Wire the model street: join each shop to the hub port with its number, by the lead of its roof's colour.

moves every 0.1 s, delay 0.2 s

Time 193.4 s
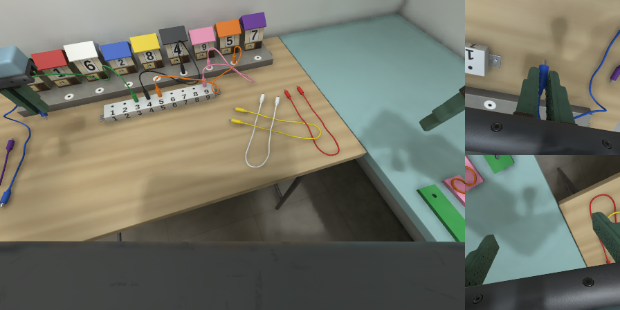C560 R596567304499600509400500492110e642538242 L392584332497600509405500470010e364524256 E500560

L524497536517500505500
L523497535517500506500
L523496536518500506500
L523496535517500505500
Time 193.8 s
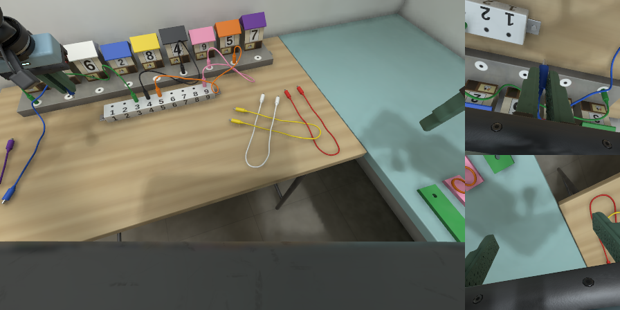C560 R596567304499600509400500492110e642537242 L403582348489593534405499469010e369522264 E500560

L524496535517500505500
L523499535517500505500e519500522
L522507535517500505500e521503523
L519517531515500505500
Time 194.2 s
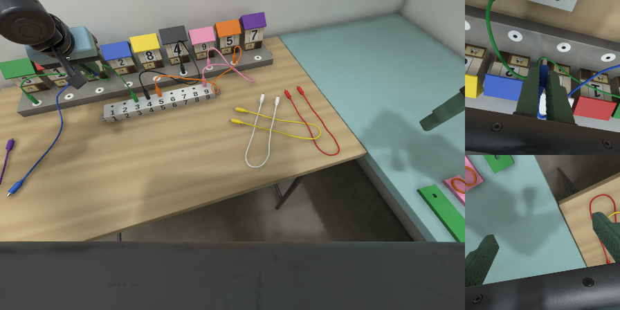C560 R596567304499600509400500492110e642538242 L413581363482581556405500469010e376522273 E500560

L511526520509500503500
L503528509
L499518502501500501500
L499506500
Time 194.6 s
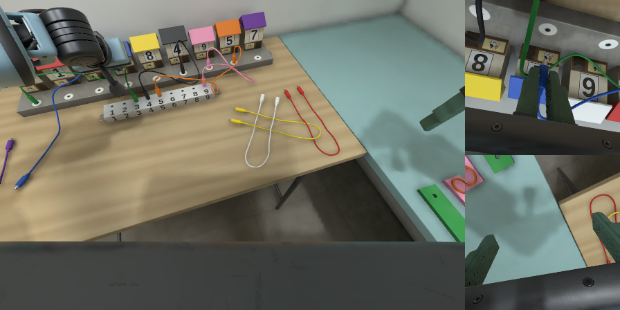C560 R596567304499600509400500492110e642537242 L418591372478571567405500469010e383528280 E500560

hold
hold
hold
hold
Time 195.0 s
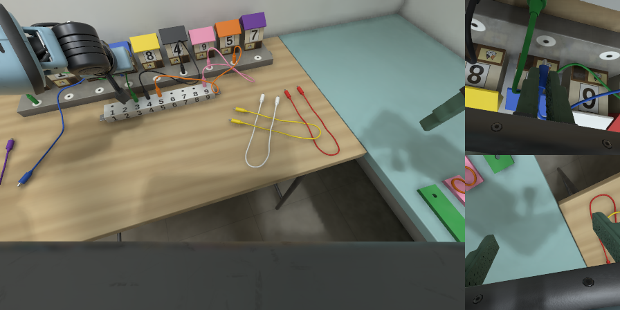C560 R596567304499600509400500492110e642537242 L418592372478571567405500469010e383528281 E500560

hold
hold
L501504501
L502508501
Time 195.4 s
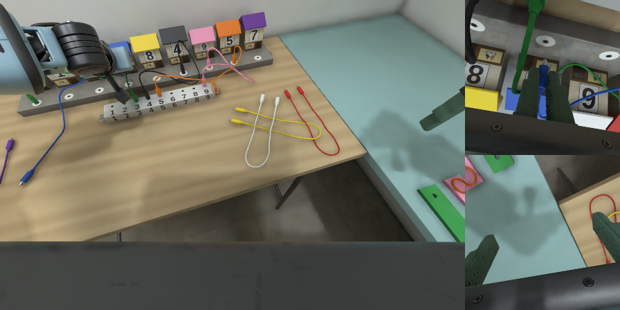C560 R596567304499600509400500492110e642537242 L418592372478571567405500469010e383528281 E500560

L502511500
L501511500
L501510500
L501508500e502502502
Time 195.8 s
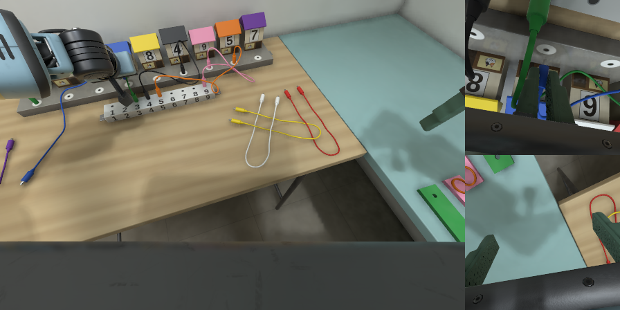C560 R596567304499600509400500492110e642537242 L419596373478571567405500469010e383531282 E500560

L500508500e503499502
L500507500e501502501
Le500502500
hold
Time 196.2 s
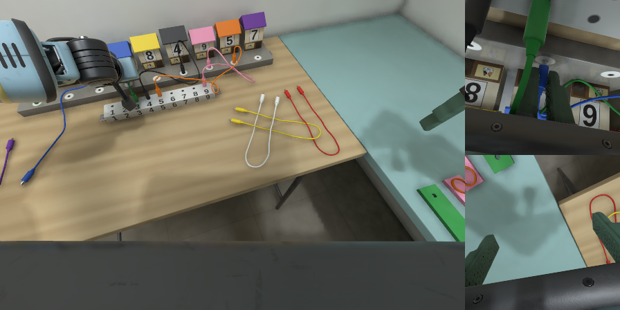C560 R596567304499600509400500492110e642538242 L419599373478570568405500469010e384531283 E500560

L500504500
hold
hold
L500509500
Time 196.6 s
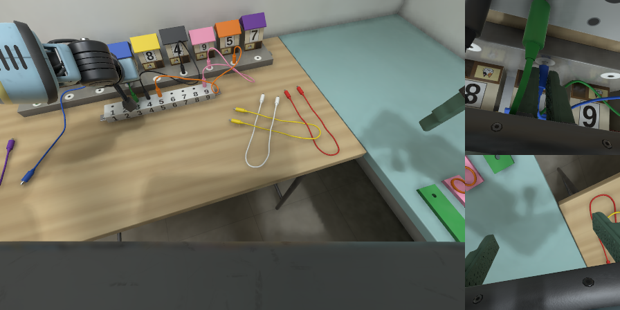C560 R596567304499600509400500492110e642538242 L419599373477570568405500469010e384532283 E500560

L500514500
L500519500
L500522500
L500519499
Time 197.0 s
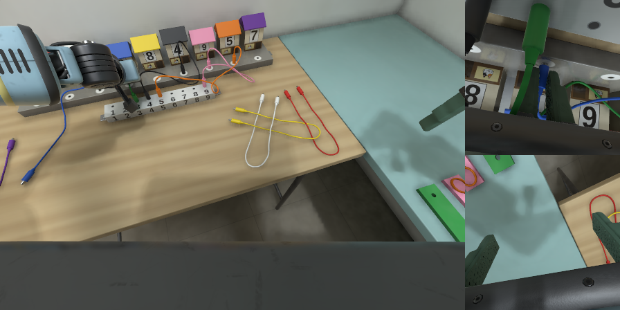C560 R596567304499600509400500492110e642538242 L419601373477569569405500469010e384533283 E500560

L500518499
L500514499
L500509499
L500504499
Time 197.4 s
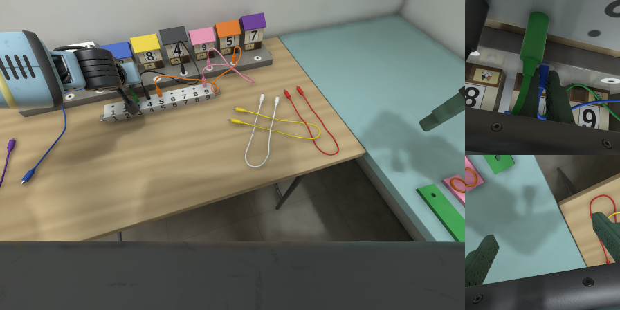C560 R596567304499600509400500492110e642538242 L419601374477568569405500468010e384534283 E500560

L500500499
L500499499
hold
hold
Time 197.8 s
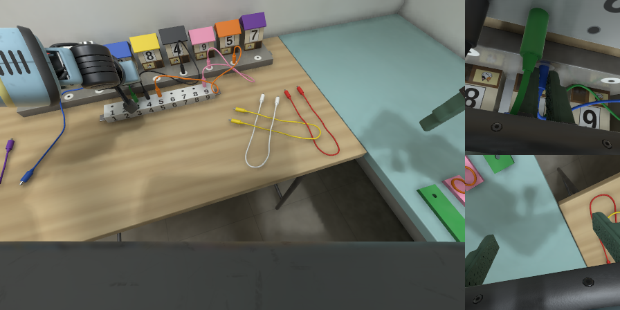C560 R596567304499600509400500492110e642537241 L419600373478570568405500469010e384533282 E500560

L501499499499500500510
hold
hold
hold
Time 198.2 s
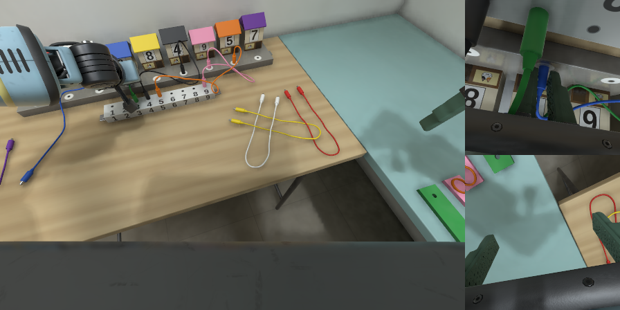C560 R596567304499600509400500492110e642537242 L419600373478571567405500469020e384533282 E500560

hold
hold
hold
hold
